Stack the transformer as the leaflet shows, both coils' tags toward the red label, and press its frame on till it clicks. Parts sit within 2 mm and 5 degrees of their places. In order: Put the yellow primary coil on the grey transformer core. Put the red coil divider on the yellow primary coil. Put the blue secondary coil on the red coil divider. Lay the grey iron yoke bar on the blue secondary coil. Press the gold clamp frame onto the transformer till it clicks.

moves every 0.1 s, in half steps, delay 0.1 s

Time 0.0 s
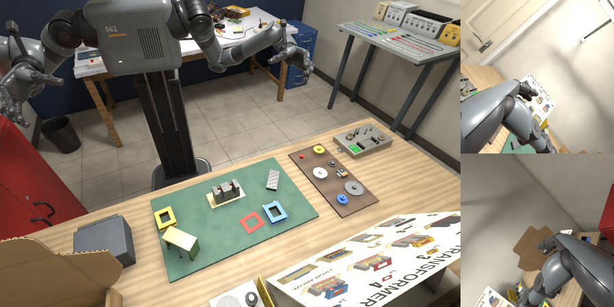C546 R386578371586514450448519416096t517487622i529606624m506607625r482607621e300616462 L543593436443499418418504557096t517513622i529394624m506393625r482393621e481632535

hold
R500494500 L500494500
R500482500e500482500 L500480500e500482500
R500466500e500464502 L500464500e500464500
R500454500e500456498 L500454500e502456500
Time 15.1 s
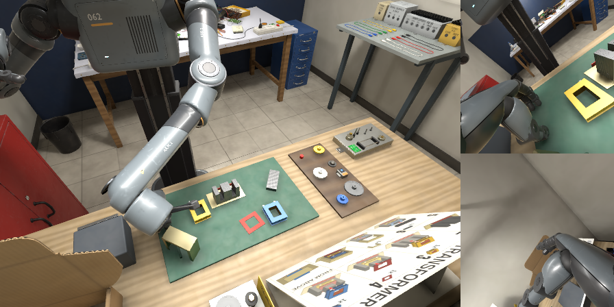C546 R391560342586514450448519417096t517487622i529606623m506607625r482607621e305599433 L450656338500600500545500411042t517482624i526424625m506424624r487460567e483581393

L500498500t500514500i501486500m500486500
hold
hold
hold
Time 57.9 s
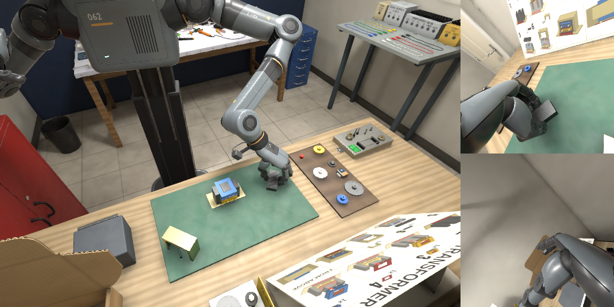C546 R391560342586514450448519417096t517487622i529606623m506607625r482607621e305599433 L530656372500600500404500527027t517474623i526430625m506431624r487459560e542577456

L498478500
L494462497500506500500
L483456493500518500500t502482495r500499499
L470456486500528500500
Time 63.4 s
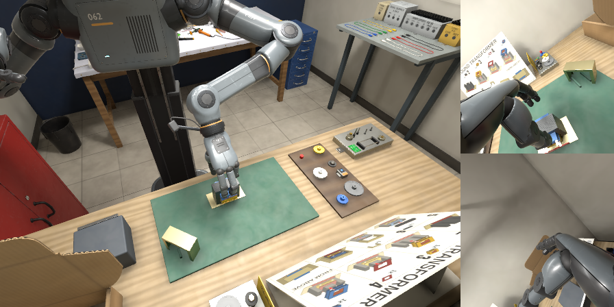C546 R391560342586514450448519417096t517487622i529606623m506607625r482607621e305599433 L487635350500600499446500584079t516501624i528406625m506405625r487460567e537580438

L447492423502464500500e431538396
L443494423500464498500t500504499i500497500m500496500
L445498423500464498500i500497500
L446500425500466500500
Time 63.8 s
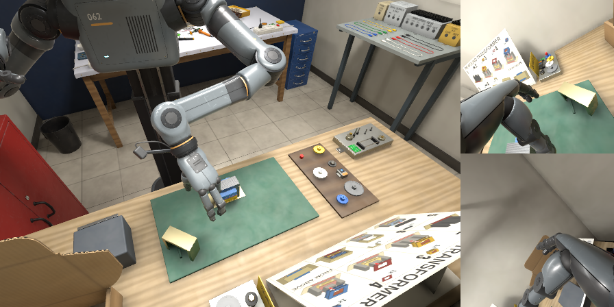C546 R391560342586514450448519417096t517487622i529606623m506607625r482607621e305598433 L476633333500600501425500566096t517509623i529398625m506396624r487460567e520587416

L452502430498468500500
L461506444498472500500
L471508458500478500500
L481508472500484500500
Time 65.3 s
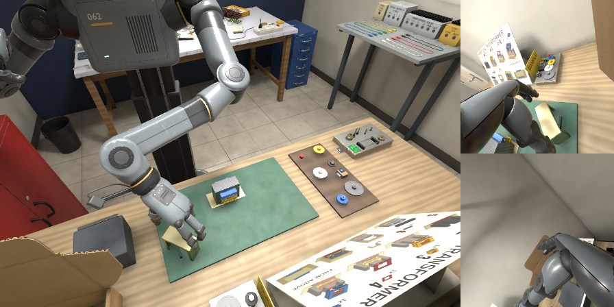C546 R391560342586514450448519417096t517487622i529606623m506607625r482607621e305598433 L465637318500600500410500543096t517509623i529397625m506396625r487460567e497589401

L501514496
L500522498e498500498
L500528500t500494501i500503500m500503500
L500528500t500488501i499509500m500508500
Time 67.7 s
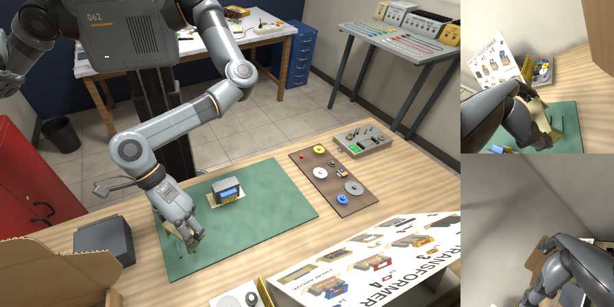C546 R391560342586514450448519417096t517487622i529606623m506607625r482607621e305599433 L467634320500600500422500562075t516498624i528406625m506406624r486458557e507587405

L515482521500538500500
L514484523500538502500
L516484523500536502500
L518486526500536500500
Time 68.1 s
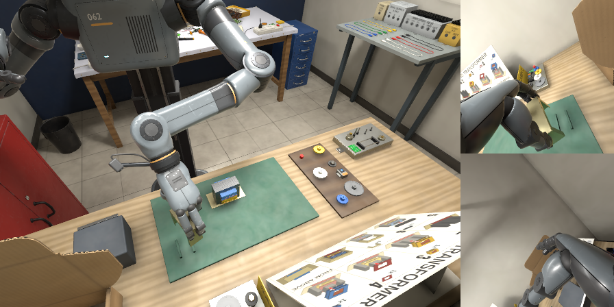C546 R391560342586514450448519416096t517487622i529606623m506607625r482607621e305598433 L470631325500600500442500582075t516498624i528406625m506406624r486458556e518584413

L518486524500536500500e548478537
L518488526500536500500e546474539
L516488525500538502500
L516488525500538502500
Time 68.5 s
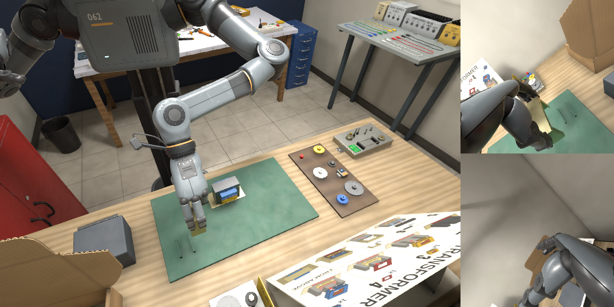C546 R391560342586514450448519416096t517487622i529606623m506607625r482607621e305598433 L474628330500600500468500595075t516498624i528406625m506406624r486458556e528579421

L518490526500536500500
L518488524500536500500
L518490526500536500500
L518490526500536500500
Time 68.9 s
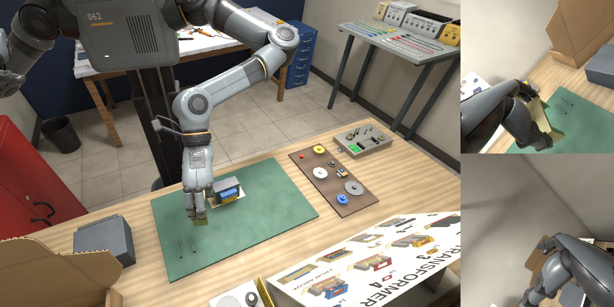C546 R391560342586514450448519416096t517487622i529606623m506607625r482607621e305598433 L478626336500600500495500600075t516498624i528406625m506406624r486458556e536574430

L518490526500536502500
L518492526500536502500
L518492526500536500500
L518492526500536500500
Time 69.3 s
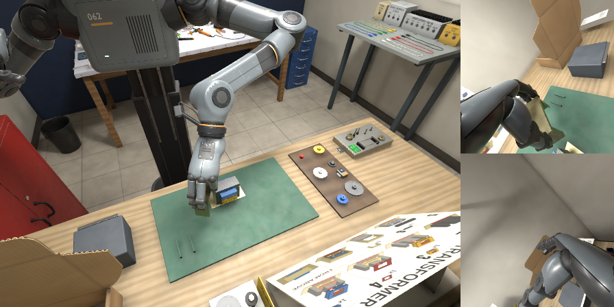C546 R391560342586514450448519416096t517487622i529606623m506607625r482607621e305598433 L482624341500600500523500597075t516498624i528406625m506406624r486458556e541567438

L516494525500538500500
L516494523500538500500
L516494523502536500500
L518494524502536500500
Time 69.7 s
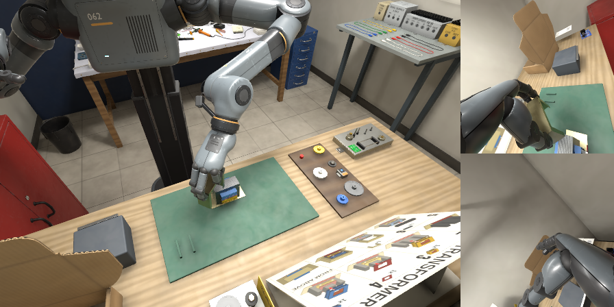C546 R391560342586514450448519417096t517487622i529606623m506607625r482607621e305598433 L485623347500600500550500587075t516498624i528406625m506406624r486458556e543559443

L518496524500536500500
L516498523500536500500
L516498525500538500500e503480507
L516500523500538500500e502484502
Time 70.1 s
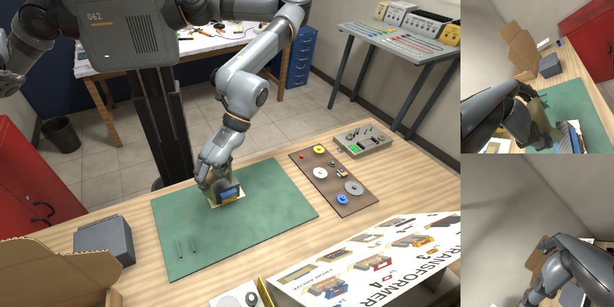C546 R391560342586514450448519417096t517487622i529606623m506607625r482607621e305598433 L489622352500600500572500569075t516498624i528406625m506406624r486458556e544554446

L515502521500536500500
L513504519500534500500
L510506514500530500500
L506506511502526500500
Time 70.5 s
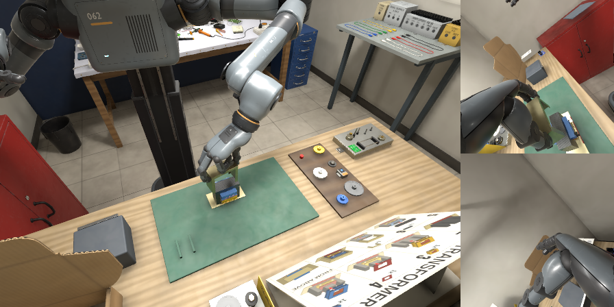C546 R391560342586514450448519417096t517487622i529606623m506607625r482607621e305598433 L492623356500600499587501549075t516498624i528406625m506406624r486458556e544554446

L503506507502520500500
L502508502500512500500
L502508502500506498500
L500506502
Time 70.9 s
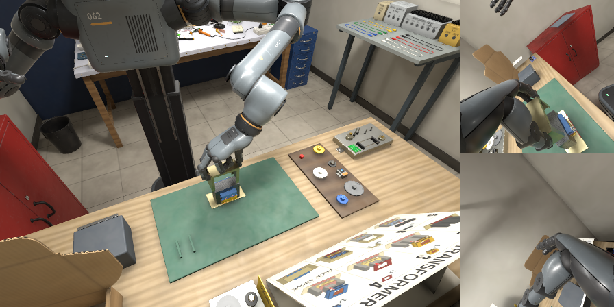C546 R391560342586514450448519417096t517487622i529606623m506607625r482607621e305598433 L492625357500600500592500539075t516498624i528406625m506406624r486458556e544556445

hold
L500500500
hold
hold
Lt503472499
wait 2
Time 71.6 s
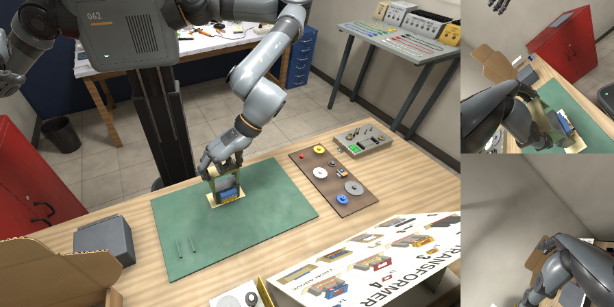C546 R391560342586514450448519417096t517487622i529606623m506607625r482607621e305598433 L492626357500600500592500539076t517498624i528406625m506406624r486458556e544556445

hold
hold
L501504506498502498500
L504508511497502495500
L503510509
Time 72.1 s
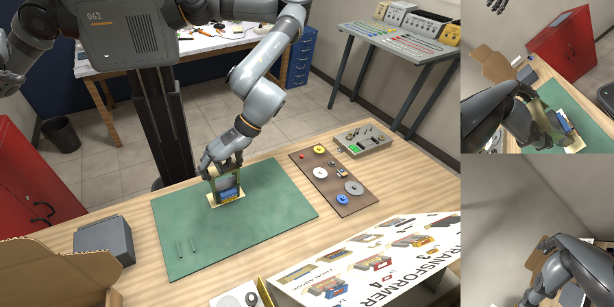C546 R391560342586514450448519417096t517487622i529606623m506607625r482607621e305598433 L493627358502600499592498538076t517498624i528406625m506406624r486458556e544555446

L500510502
L500510500
L500510500
L500512500
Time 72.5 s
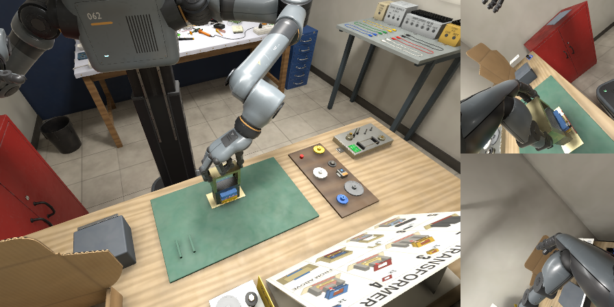C546 R391560342586514450448519417096t517487622i529606623m506607625r482607621e305598433 L493629358502600499592498538076t517498624i528406625m506406624r486458556e544556446

L500514500
L500516500
L500516500
L500510500
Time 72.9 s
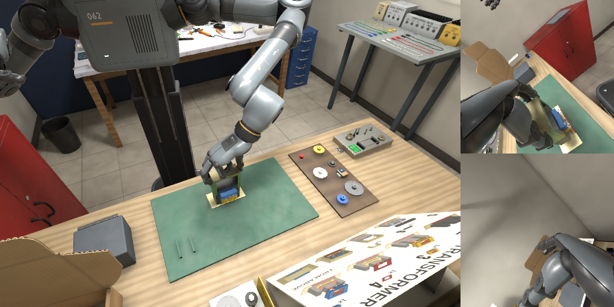C546 R391560342586514450448519417096t517487622i529606623m506607625r482607621e305598433 L493632358502600499592498538076t517498624i528406625m506406624r486458556e544558445

hold
hold
hold
L500516500t503463495i498520500m500518498
L500534500t503461494i498521500m500519498
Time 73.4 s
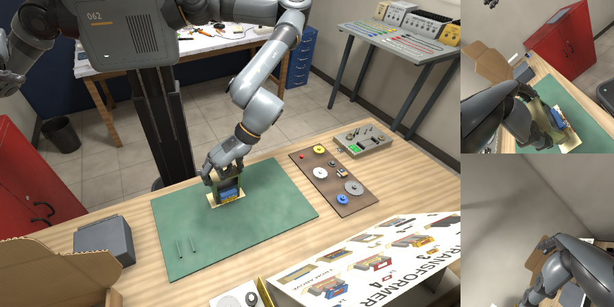C546 R391560342586514450448519417096t517487622i529606623m506607625r482607621e305598433 L493633358502600499592498538076t517498624i528406625m506406624r486458556e544559445

L498544500t503460494i498522500m500520498
L500544502
L500536502e497508491
L498524500498498500500e499506496
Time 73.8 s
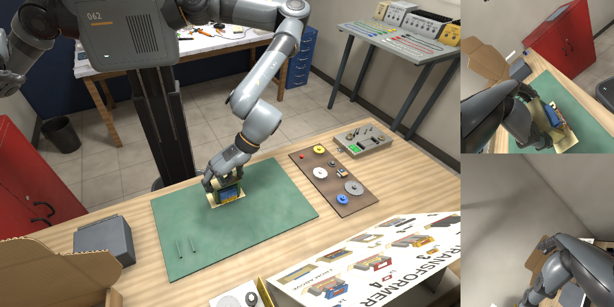C546 R391560342586514450448519417096t517487622i529606623m506607625r482607621e305598433 L493643358502600499592498538075t517497624i528406625m506406624r486458556e543563443

L498516500e498508498
L500520502500500500500
L502528500
L502532502t503459494m500519498
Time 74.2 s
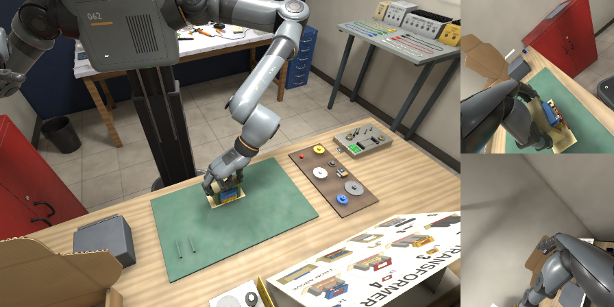C546 R391560343586513450448519416096t517487622i529606623m506607625r482607621e305598433 L493644358503600497592498539075t516498623i528407625m506407624r486458556e543564443

L502532502
hold
hold
L502518500
L502506500
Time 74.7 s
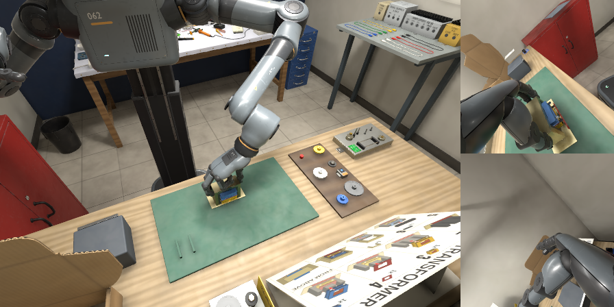C546 R391560343586513450448519416096t517487622i529606623m506607625r482607621e305598433 L493645358503600497592498539075t516499623i528407625m506407624r486458556e543564443

L502498500
L500492500
hold
hold
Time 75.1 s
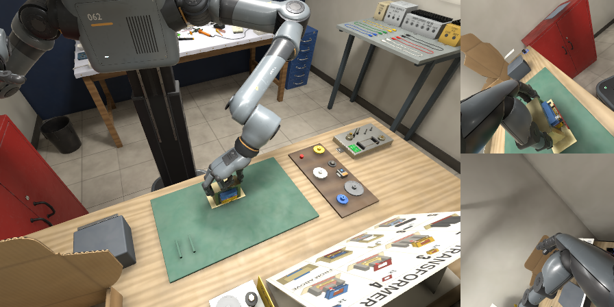C546 R391560342586514450448519417096t517487622i529606623m506607625r482607621e305599433 L493644358503600499592498539075t516498623i528407625m506407624r486458556e543563443

L500496500
L500498500t502469498i499516501m500514499
Lt500489501i500505501m500505500
Lt500501500i500499500m500499500
L500500500t500501500i500499500m500499500
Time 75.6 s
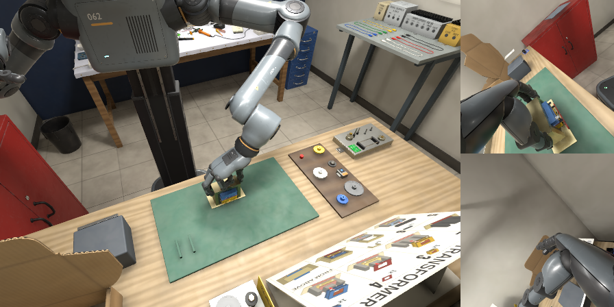C546 R391560342586514450448519417096t517487622i529606623m506607625r482607621e305598433 L493644358502600498592498539077t516499623i528406625m506406625r486458556e543563443

Lt500502500i500498500m500498500
Lt500502500i500498500m500498500
Lt500506500i500495500m500495500r500501502
Lt500509499m500492500r500501505
Lt500506500i500496500m500495500r500500506
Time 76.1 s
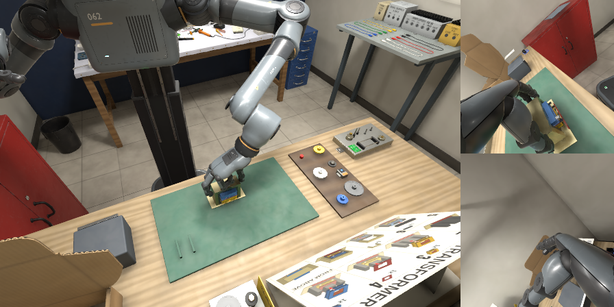C546 R391560342586514450448519417096t517487622i529606623m506607625r482607621e305598433 L493644358503600498592498539090t516506623i528400625m506400625r487458558e543563443

Lm500498500r500501505
L500496500t501500500i500498500m500499500r500501505
L500482500t501503499i500495499m500495500r500501504
L502466502
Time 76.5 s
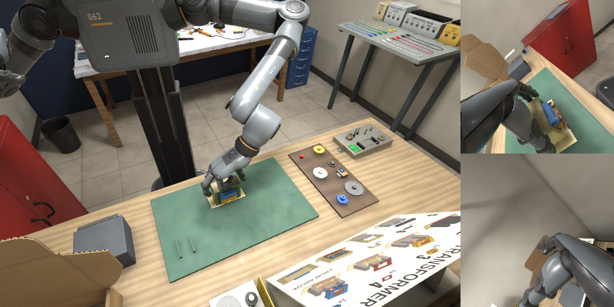C546 R391560342586514450448519417096t517487622i529606623m506607625r482607621e305598433 L493643358503600498592498539096t517509623i529396624m506397625r487460565e543563444

L510456510494500499500r500500502
L525454517488500498500
L549450531482500497500
L568444541476500496500
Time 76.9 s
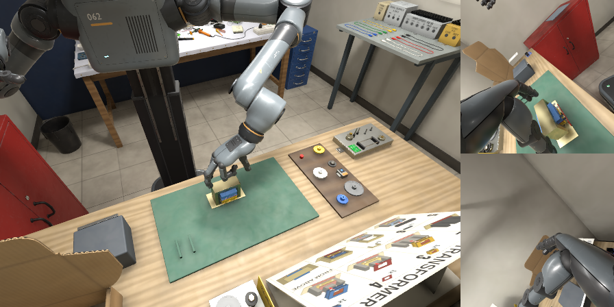C546 R391560342586514450448519417096t517487622i529606623m506607625r482607621e305598433 L499632361504599490592500539096t517512622i529395624m506393625r487459567e545553452

L577446546474500495500
L579452547474500495500
L570460541479500494500
L557472533483500495500
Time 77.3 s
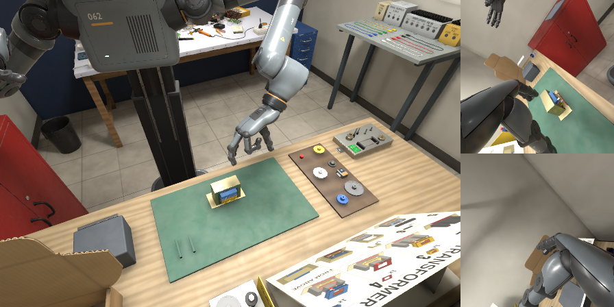C546 R391560342586513450448519416096t517487622i529606623m506607625r482607621e305598433 L516621371508595471592504539096t517513622i529395624m506393625r487460567e542534468

L542484524486500498500
L532492516488500498500
L517500509
L507504505496500499500
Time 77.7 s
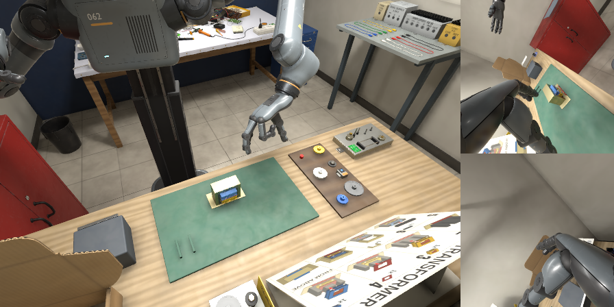C546 R391560342586514450448519417096t517487622i529606623m506607625r482607621e305598433 L523619374510592463592506538096t517513622i529395624m506393625r487460567e539527472

hold
hold
hold
hold
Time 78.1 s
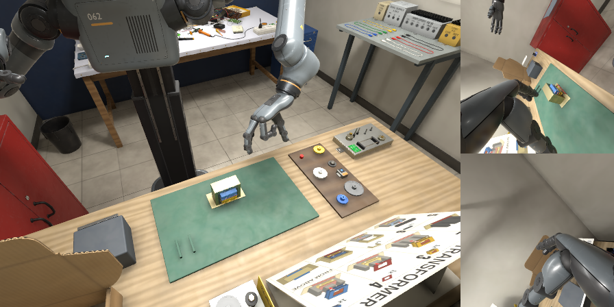C546 R391560342586514450448519417096t517487622i529606623m506607625r482607621e305598433 L523619375510592462592506538096t517513622i529395624m506393625r487460567e539527472

hold
hold
hold
hold
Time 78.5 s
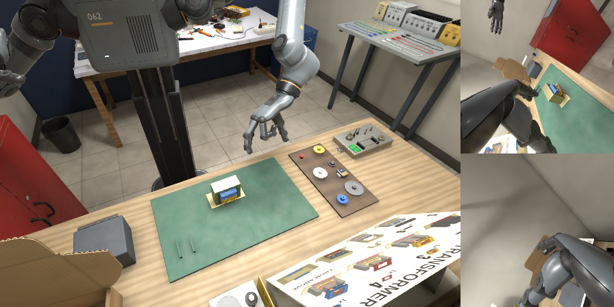C546 R391560342586514450448519417096t517487622i529606623m506607625r482607621e305598433 L523619375510592462592506538096t517513622i529395624m506393625r487460567e539527472

hold
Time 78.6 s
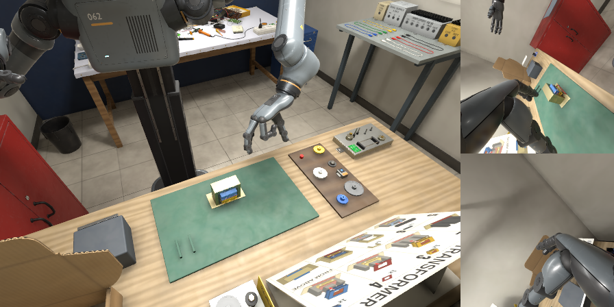C546 R391560342586514450448519417096t517487622i529606623m506607625r482607621e305598433 L523619375510592462592506538096t517513622i529395624m506393625r487460567e539527472

hold
hold
hold
hold
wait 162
done
